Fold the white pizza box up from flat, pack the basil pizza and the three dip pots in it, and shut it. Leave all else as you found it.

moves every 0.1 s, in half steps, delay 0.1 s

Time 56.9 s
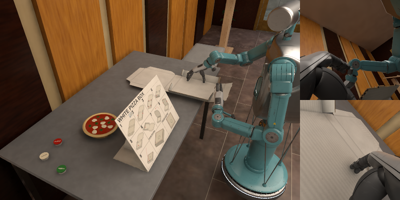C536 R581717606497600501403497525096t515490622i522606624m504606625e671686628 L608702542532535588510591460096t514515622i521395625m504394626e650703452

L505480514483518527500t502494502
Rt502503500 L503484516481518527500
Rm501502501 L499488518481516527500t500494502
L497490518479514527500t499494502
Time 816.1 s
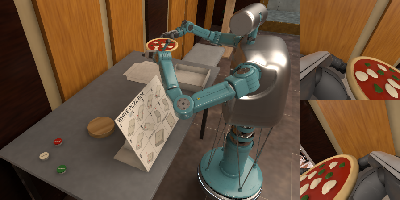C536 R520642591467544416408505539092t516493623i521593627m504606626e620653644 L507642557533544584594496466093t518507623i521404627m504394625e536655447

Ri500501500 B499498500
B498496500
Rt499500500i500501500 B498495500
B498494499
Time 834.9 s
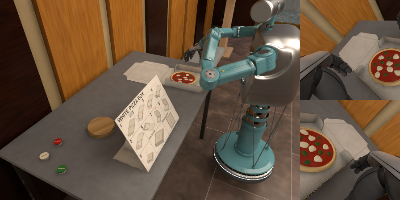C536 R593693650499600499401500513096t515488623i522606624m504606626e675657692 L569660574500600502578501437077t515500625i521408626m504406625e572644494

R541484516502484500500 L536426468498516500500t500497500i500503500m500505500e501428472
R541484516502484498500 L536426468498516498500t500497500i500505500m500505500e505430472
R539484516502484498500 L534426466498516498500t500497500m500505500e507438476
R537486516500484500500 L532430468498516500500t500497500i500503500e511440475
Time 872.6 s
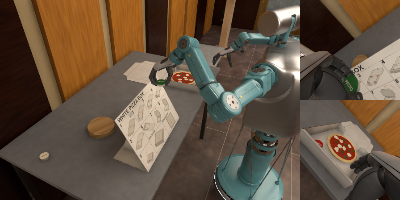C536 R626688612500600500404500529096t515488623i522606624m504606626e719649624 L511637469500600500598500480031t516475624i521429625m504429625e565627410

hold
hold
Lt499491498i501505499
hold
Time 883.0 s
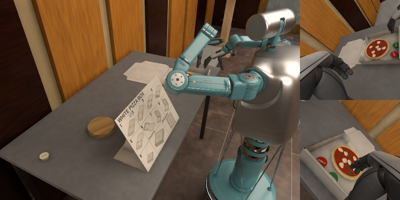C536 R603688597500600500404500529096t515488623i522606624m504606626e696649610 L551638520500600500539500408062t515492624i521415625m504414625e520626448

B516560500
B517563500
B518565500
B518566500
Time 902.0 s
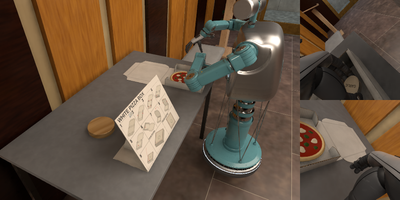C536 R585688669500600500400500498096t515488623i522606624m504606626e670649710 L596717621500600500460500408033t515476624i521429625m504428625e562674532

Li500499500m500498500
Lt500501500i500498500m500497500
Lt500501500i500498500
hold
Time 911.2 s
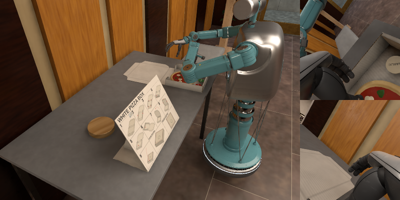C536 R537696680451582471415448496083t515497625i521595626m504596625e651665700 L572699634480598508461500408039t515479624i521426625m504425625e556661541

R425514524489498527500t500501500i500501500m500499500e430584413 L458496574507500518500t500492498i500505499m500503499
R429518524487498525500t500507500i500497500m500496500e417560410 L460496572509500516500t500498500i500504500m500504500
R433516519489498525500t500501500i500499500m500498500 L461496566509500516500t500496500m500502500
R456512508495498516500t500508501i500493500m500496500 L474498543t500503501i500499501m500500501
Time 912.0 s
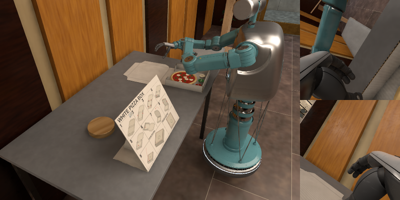C536 R517699685435565462429429501075t515501625i521590626m504591626e630677680 L561698653465593514461500408031t515475624i521430625m504429625e559658554

Rt500505501i500497500m500497500
Rt500501500i500501500m501500500
Rt500504500i500499500m500499500
R500498500t499499500i500501500m500501500
Rt499499500
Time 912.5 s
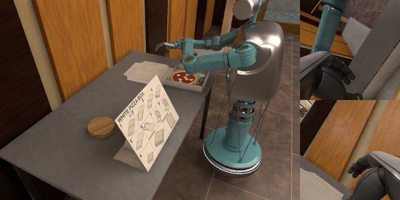C536 R517699685435565462429429500070t516505625i521590626m504590626e630677680 L561698653465593514461500408031t515476624i521430625m504430625e559659554

hold
hold
R500522500 L500524500t500499500i500502500m500502500
R500544498 L500548500t500497500m500501500
R498556496 L502560500t501488498i500508498m500504499
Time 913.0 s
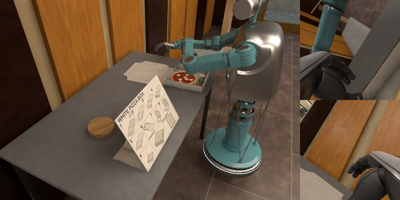C536 R517702685435565462429430500072t515503625i521590626m504590625e629678678 L561702653465593514462500408030t515476624i521431625m504431625e560661554

R498550498 L500554500t500496500i500504500m500504500
R500530498 L500534500t500496499i500504499m500502499
R500510498 Lt501489497i500508498m500505499
Lt500500501i500501500m500501500
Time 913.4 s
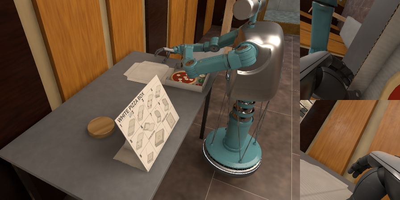C536 R517710684435565462429429501072t515503625i521590626m504590625e625677675 L561711653465593514461500408019t515469623i521436625m504434625e562665554

R500500500 Lt500495499i500503500m500503500
L500500500t499505502i500497502m500501501
Lt500497499i500502500m500502500
Lt499503502i500499501m500501501
Lt500498500i500502500m500501500
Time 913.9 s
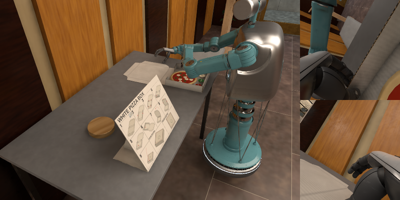C536 R517710684435565462429430500072t515503625i521590626m504590625e625677675 L561711653465593514461500408013t515466624i521439625m504438625e562665554

Lt500502501i500500501m500501500
Lt500496499i500503499m500502499
Lt501490497i500507498m500504499
Lt500497500i500503500m500504500
Lt500498500i500502500m500501500
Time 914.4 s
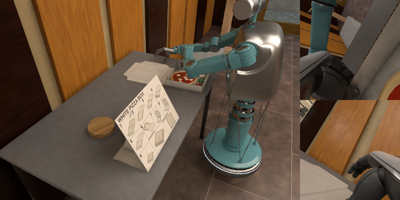C536 R517710684435565462429430500072t515503625i521590626m504590625e625677675 L561711653465593514462500408003t516461623i521444624m504441624e562665554

Lt501491497i500506498m500502499
Lt502483494i499512496m500505498
Lt501486494i499509496
Lt501489496i499508497m500503499
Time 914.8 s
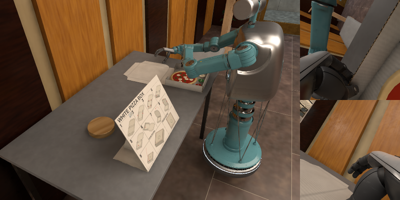C536 R517710684435565462429430500072t515503625i521590626m504590625e625677675 L561711653465593514462500408000t516459623i521446624m504444624e562665554

Lt501486495i500510496m500503499
Lt502480491i500515494m500505498
Lt503478490i499515493
Lt503478490i498516493m500506498
L500498500
L498488498504500498500t504477489e494492492
L498478494508500498500i503517492m501506497
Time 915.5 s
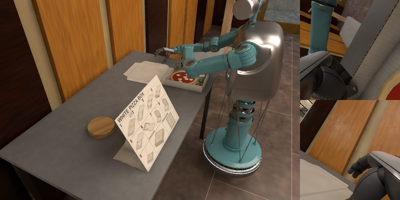C536 R517710684435565462429430500072t515503625i521590626m504590625e625677675 L561711653466593515461500408000t514459623i516447624m504446624e562664553

L498474492510500496500
L498474494510500496500
L498472494510500496500t502477489i498516492
R500500498 L498474494510500496500
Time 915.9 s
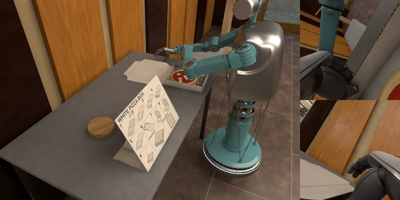C536 R517710684435565462429430500072t515503625i521590626m504590625e625677675 L560706652468593520462507408000t517459623i523447624m505446624e560664550

R495500488 L498484496
R491500476 L500494498502500500500
R487500471
R489500473 L500500500
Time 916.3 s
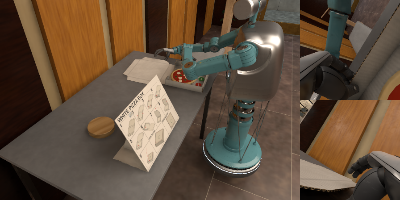C536 R516710681435565462429430500072t515503625i521590626m504590626e625678673 L560703652469592525462512408000t517459623i523447624m505446624e559664547

R493500482 L502510504496500502500
L502520506492500502500
L504524506490500504500
R500496500 L504522506488502505500
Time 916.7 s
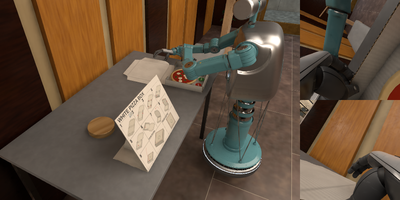C536 R514710678435566462429430500073t514503625i521590626m504590625e625678672 L560706652468592521462508408000t517459623i523447624m505446624e560664550

R500496498t501500500 L504524506488500505500
R500496498500500502500 L504522506490500504500
R504490496509498512500 L502514504
R508480492517496523500t502502500
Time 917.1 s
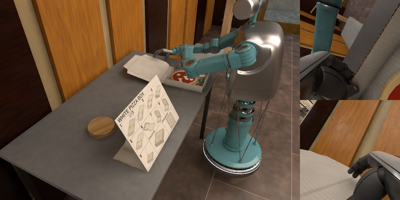C536 R515710678434565462430428500074t514501624i521590626m504590625e626679672 L561710653465593515462500408000t517459623i523447624m505446624e562664554

R509476490521494529500
R509476488522492531500t503503500
R513472487518490531500t503503500
R517468485514486531500
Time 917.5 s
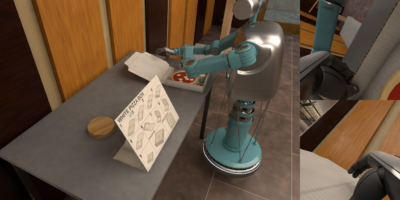C536 R516704675423554468448416484074t514501624i521590626m504590625e628683670 L561710653465593515462500408000t517459623i523447624m505446624e562664554

R519462485512482531500t503503500
R521460483511482529500t503504500
R521458485513482527500t503504500
R519458485515482527500
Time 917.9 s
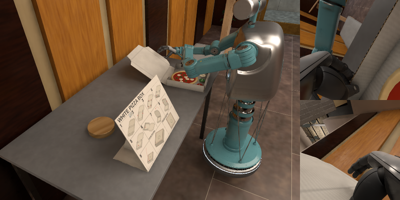C536 R520697673417541463468409473074t515502624i521590626m504590625e627682670 L561710653465593515462500408000t517459623i523447624m505446624e562664553

R515454487517484527500e495484514 L502502502
R513450485521486527500t502503501
R511444487523486525500t501503501
R507440490525488525500
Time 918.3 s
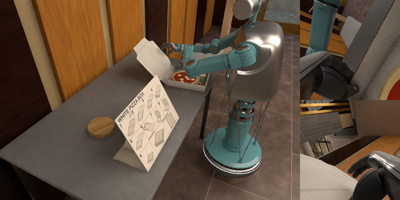C536 R524685669414528457493411456073t517502624i521590626m504590625e626679673 L561710653465593515462500408000t517459623i523447624m505447623e562664554

R505442490527488521500
R505446490527488517500t500504501
R506452492528486509500t500505501
R507458490532484500500
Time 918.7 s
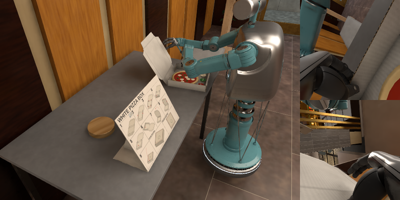C536 R525675667414524455509420441074t517502624i521590626m504590625e624675675 L561710653465593515462500408000t517459623i523447624m505447623e562664554

R507462490534484496500t499505501
R507464490534484494500
R507468490534486492500t499504500 Lt502476489i496517492m500504498
R509472490534486490500
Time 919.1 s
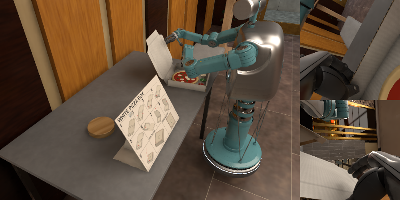C536 R527666665421538453517438423072t516504625i521590626m504590625e622666681 L561710653465593515462500408000t517459623i523447624m505447623e562664554

R512478491531486486500
R512482493531488484500t499502500
R512486493531488482500t499501500
R512486493531488482500t499500500e487450511
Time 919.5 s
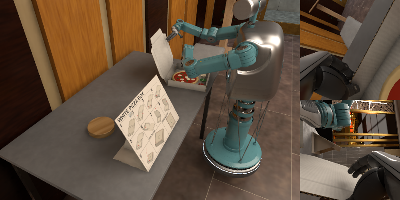C536 R530662664429556457519457412070t516505625i521590626m504590625e620657684 L561710653465593515462500408000t518459623i525447625m505447623e562664554

R512486493531488482500 Li495518491
R512486493529488485500t499499500 L500502500t500482492i495515492m500503498
R508492496519492489500 L500502500500498500500t500494498i499505498m500501499
R502496498 L500502502500496500500t501501500i503500500m500499500
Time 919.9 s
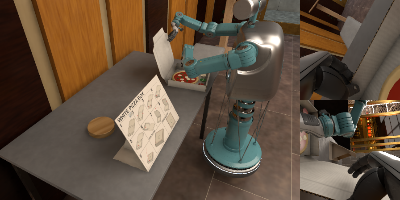C536 R532661663439571464523472407071t515504625i521590626m504590625e617649685 L561711653465593515462500408000t517459623i521447625m505447623e562664554

L500500502500494500500t502502500i504499500m500499500
L502502502498494500500t501500500
L502502502500494500500t501500500i501499500m500499500
L502500502500496500500t501503500i502496500m500496500
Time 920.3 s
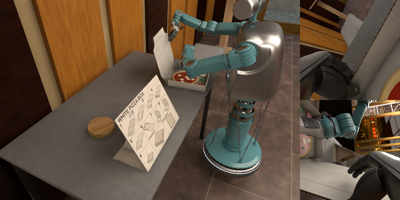C536 R533660663441573466523475406072t515503625i521590626m504590626e617648684 L561711654464593513466500406002t517462624i524445624m505445623e562665554

hold
Rt500500499 Lt501503499i501497500
Lt500501499m500499500
Lt499501500i498498500m500499501
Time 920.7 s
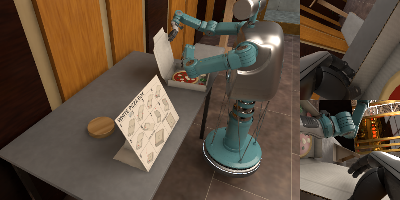C536 R533660663441573466523475406073t515503624i521590626m504590625e617648684 L561711654464593512467500406008t518465623i526442625m505442623e563665555

Lt498502501i497497501m500498501
Lt498502501
L500488500t498505501i498496501m500495501
Rt501501501 L500466500i498497500
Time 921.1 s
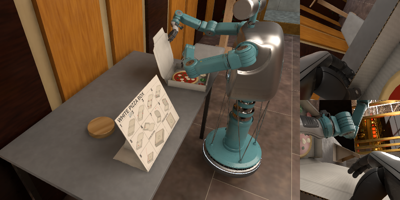C536 R533660663441573466523475406073t515503624i521590626m504590625e617648684 L561711654464593512467500406013t517467624i523439625m505440624e562665555

L500448498500498500500t499506501i498495500m499494501
L498442496502496498500t499504500i499496500
L494440490504490496500m500497500
L487436485506484494500i500498500e481476483
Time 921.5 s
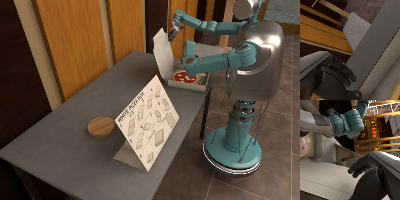C536 R533660663441573466523475406073t515502624i521590626m504590625e617648684 L561700653465593512469501405024t515473625i521434626m504434626e560660554

L483434477510478492500t500501500m500499500e481478475
L477432471511472489500
L476430469513468489500
L476430469511468489500
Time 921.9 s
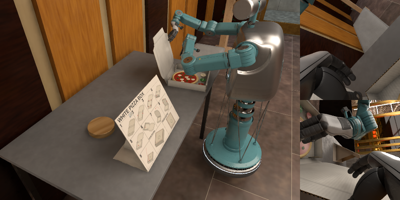C536 R533660663441573466523475406073t515502624i521590626m504590625e617648684 L557685648469594513487510401026t515474624i521433626m504433625e556656548

L474430467511468489500
Rt501502501 L474430467513468487500
L474432469513468487500
Rt501502500 L472434469511468489500
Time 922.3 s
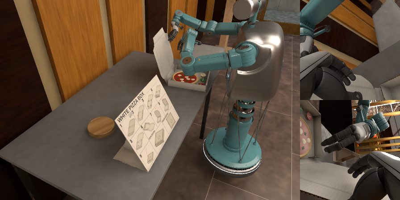C536 R533660663441573466523475406073t515502624i521590626m504590625e617648684 L553672642473595516508518402026t515474624i521433626m504433625e554654544

Rt501503500 L470434469511468489500
L466438470513468489500
L463442472513468489500t500501500m500499500
L463442474511468489500e491474488
